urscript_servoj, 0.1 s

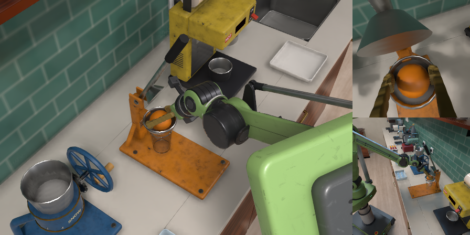R joints -27 15 119 8 50 -14, 744 391 177, 51 39 -77, 61 -79 0, 67. Torso joints 193. Camera -86 476 1140, 64 -10 -76, -17 -99 -1
servoj([-0.4758, 0.2649, 2.0692, 0.1446, 0.8770, -0.2382])
rq_move(76)
set_torso([0.193])

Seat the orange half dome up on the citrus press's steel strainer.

servoj([-0.4722, 0.2344, 2.0431, 0.1475, 0.8779, -0.2416])
rq_move(34)
